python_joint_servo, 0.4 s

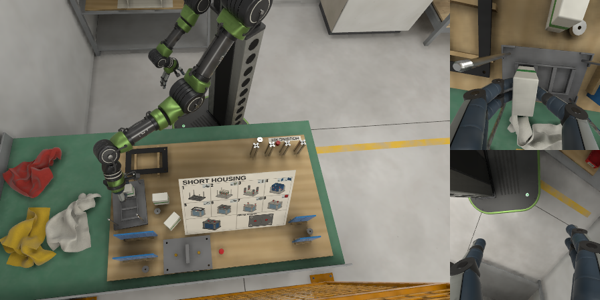R joints 1 -28 84 0 -95 0, 128 -222 677, 0 0 -100, 100 0 0, 126, tips 0 -75 146, 12 74 147, -12 74 147. L joints 0 35 57 -35 -74 -114, 702 280 933, -1 -1 -100, 49 87 -2, 25, tips 0 21 144, 12 -22 146, -12 -22 146. Torso joints 731. Base. Camera 664 743 2075, -31 -27 -91, -76 64 7
right.servo_j([0.009, -0.492, 1.463, -0.006, -1.666, -0.009])
right.gripper.move(0.126)
right.move_thumb(0.000, -0.075, 0.146)
right.move_index(0.012, 0.074, 0.147)
right.move_middle(-0.012, 0.074, 0.147)
left.servo_j([0.000, 0.605, 0.996, -0.613, -1.285, -1.997])
left.gripper.move(0.025)
left.move_thumb(0.000, 0.021, 0.144)
left.move_index(0.012, -0.022, 0.146)
left.move_middle(-0.012, -0.022, 0.146)
torso.move(0.731)
base.move(0.000, 0.000, 0.000)

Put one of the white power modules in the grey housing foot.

left.servo_j([0.001, 0.606, 0.967, -0.617, -1.261, -1.986])
left.gripper.move(0.011)
left.move_thumb(0.000, -0.006, 0.132)
left.move_index(0.012, 0.004, 0.136)
left.move_middle(-0.012, 0.005, 0.134)
